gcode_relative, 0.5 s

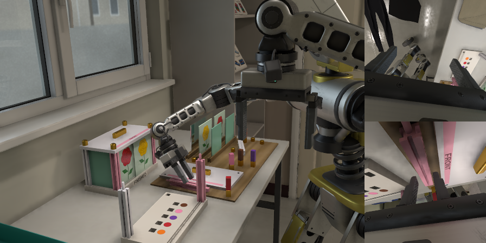R 380 -342 49, -40 42 -82, -72 -69 0, 32. L 379 301 413, 0 0 -100, 71 -71 0, 110. Base. Camera 686 859 626, -23 -93 -28, -97 25 -4

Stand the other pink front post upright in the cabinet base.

T1 G91 G1 X-0.2 Y0.2 Z-20.9
